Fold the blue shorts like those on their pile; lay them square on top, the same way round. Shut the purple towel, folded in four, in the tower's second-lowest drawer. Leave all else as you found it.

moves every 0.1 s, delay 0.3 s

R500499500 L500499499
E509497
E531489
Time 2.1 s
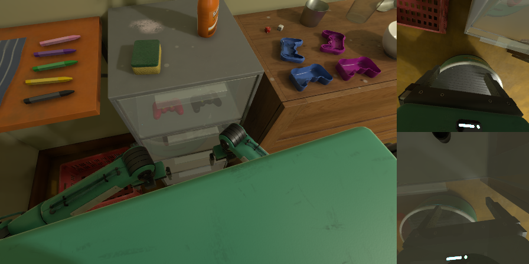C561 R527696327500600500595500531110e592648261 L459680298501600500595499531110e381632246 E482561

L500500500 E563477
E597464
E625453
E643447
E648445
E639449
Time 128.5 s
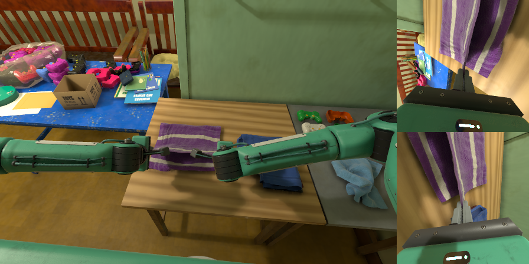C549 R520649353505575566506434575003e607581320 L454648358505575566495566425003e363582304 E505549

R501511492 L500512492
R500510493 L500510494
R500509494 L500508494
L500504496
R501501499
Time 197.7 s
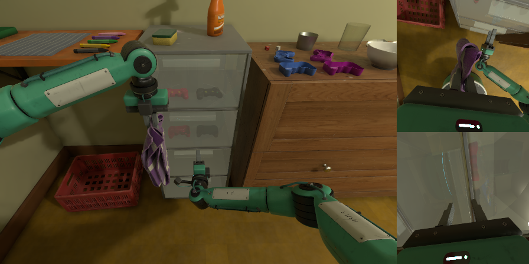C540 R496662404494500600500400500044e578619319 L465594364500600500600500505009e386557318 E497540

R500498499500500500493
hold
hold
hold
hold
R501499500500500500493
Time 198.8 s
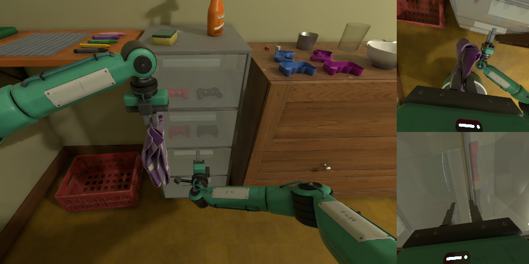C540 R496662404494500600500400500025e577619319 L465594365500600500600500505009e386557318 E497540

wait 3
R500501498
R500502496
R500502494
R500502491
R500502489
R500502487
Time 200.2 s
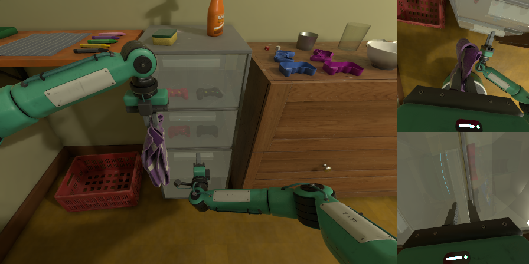C540 R496662400494499600501400499024e579620318 L465594364500600500600500505009e386557318 E497540

R501502480
R501502478
R501502476
R501502474e507504495
R501502473e506503495
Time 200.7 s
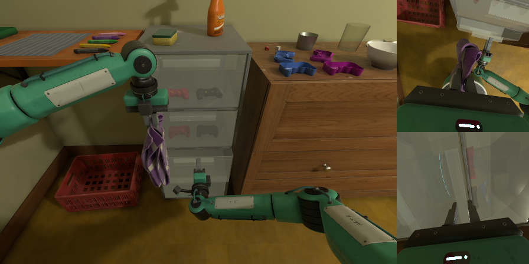C540 R497662392494499600501400499024e582621317 L465594365500600500600500505009e386557318 E497540

R502502471e507504494
R502502469
R502502468
R502502469
R502502479
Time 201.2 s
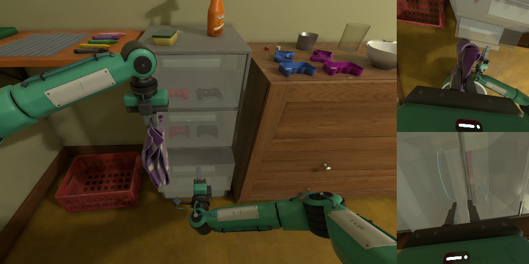C540 R498662379494499600501400499024e585623314 L465594365500600500600500505009e386557318 E497540

R501502490
hold
hold
R501502491
R501501484
R501501480e503502497
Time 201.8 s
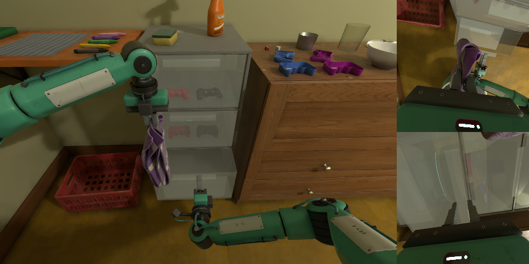C540 R498662370494499600501400499024e588626311 L465594365500600500600500505009e386557319 E497540

R501501481
R501501482
R501501481
R501500481
R501500481
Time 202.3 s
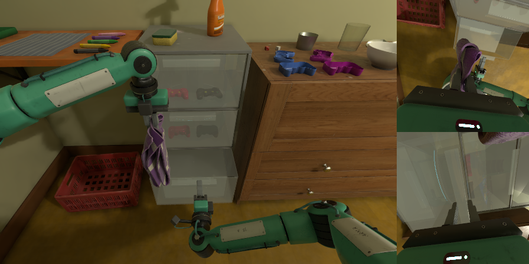C540 R498662362494499600501400499024e588627309 L465594365500600500600500505009e386557318 E497540

R501500481
R501500483e501502498
R501500488
hold
hold
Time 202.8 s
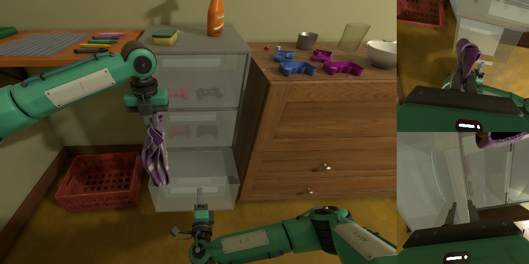C540 R499662354494499600501400499024e589629307 L465594365500600500600500505009e386557318 E497540

hold
R501500495
R501500491
R501500489
R501500490
R501500493
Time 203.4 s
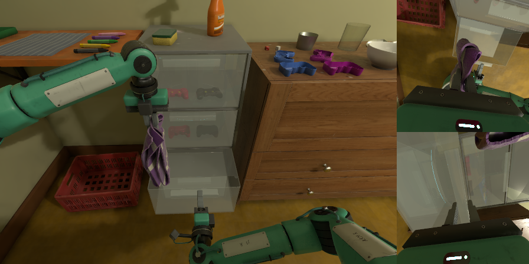C540 R499662352494499600501400499024e589630306 L465594365500600500600500505009e386557318 E497540

hold
hold
hold
R501500495
R501500491
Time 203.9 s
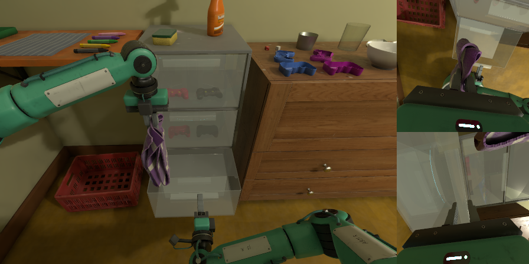C540 R499662348494499600501400499024e590631305 L465594365500600500600500505009e386557319 E497540

R501500488
R501500489
R501500493
hold
hold
L501507507
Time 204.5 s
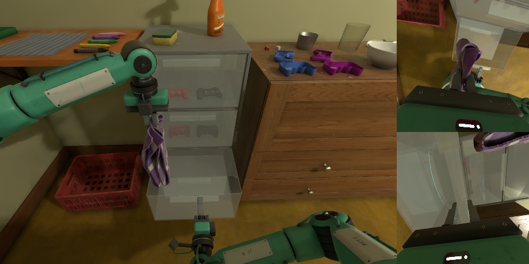C540 R499662345494499600501400499024e590632304 L465594365500600500600500505009e386557319 E497540

L502514515
L502519519
L502519518
L502520515
L501520513e506508503
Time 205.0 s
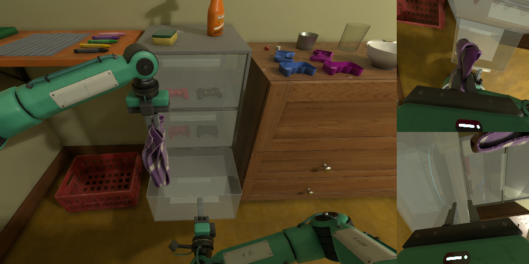C540 R499662345494499600501400499024e590632304 L465597368500600500600500505009e387559319 E497540

L500521510e504506502
L500521507e503509501
L500523504
L500524502500499500500
L499526501
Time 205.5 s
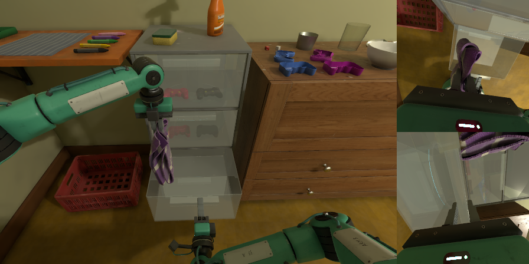C540 R499661344494499600501400499024e590632304 L465608376500600500600500505009e390563321 E497540

L498528500
L497529500
L496529500
L496529500
L496529500e501512499
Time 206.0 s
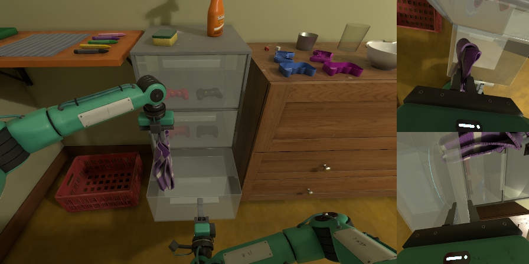C540 R499662344494499600502400499024e590632303 L465622377500600500600500506009e391571321 E497540

L497528500
L497527500
L498525500
L500524499
L503521499501499502500
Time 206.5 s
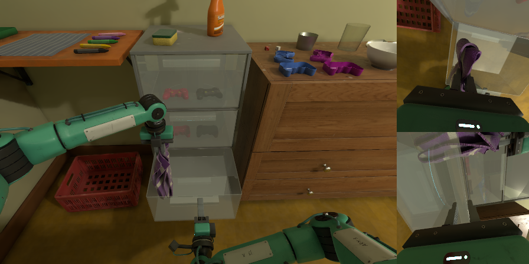C540 R499662344494499600502400499024e590632304 L463638378500600500600500506009e390577319 E497540

L506520500500499503500
L512517500500499503500
L515515500500499504500
L519512500500500505500
L520510501500500506500e528501511
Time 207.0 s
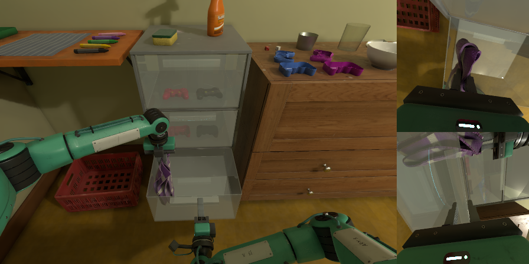C540 R499662344494499600502400499024e590632304 L464650378498600500600502506009e393584319 E497540

L523508501500499507500
L525507501500499508500
L527507500500500508500
L526508500500500507500
L525510500500500505500
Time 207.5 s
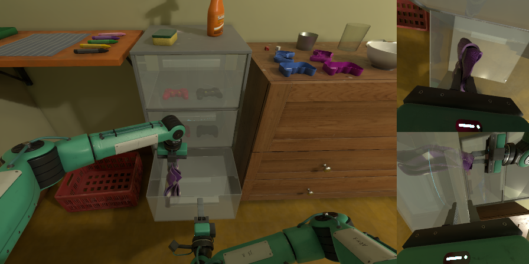C540 R499662344494499600502400499024e590632304 L473657378489599499599511506009e405586324 E497540

L525512501
L524514501500499502500
L523515501500499502500
L522517500501500503500
L521518500e531507499
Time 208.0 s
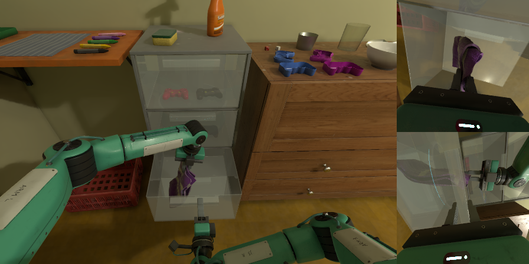C540 R499662344494499600502400499024e590632303 L487663379480598499598520506009e423589328 E497540

L520517500500500502500
L518516501
L516517500500500500500
L515517500501500498500
L514516500501500497500
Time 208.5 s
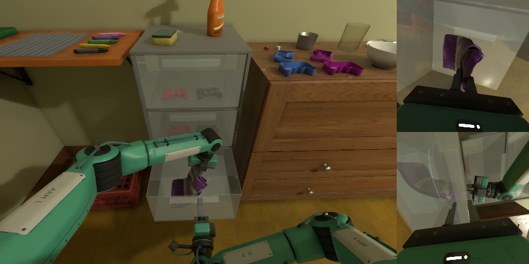C540 R499662344494499600502400499024e590632304 L498672380477597499597523506009e439593327 E497540

L514516500501500497500
L513517500501500497500
L512516500500500497500
L510515500500500497500
L509513500501499497500
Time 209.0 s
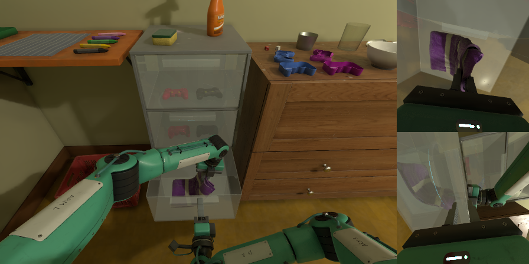C540 R499662344494499600502400499024e590632304 L507681380480598499598520506009e449598325 E497540

L508513500501499497500
L507511500500500497500
L507510500501500497500
L505509499501500497500
L505509499500500497500
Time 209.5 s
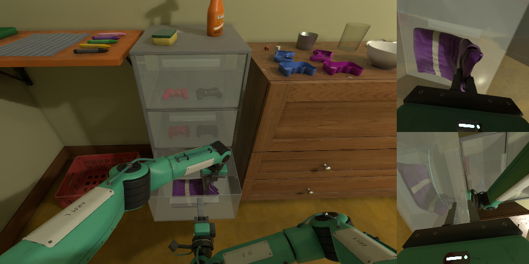C540 R499662344494499600502400499024e590632304 L512690380485599499599515506009e456603321 E497540

L504507500500500497500
hold
hold
L499499499500500499500
hold
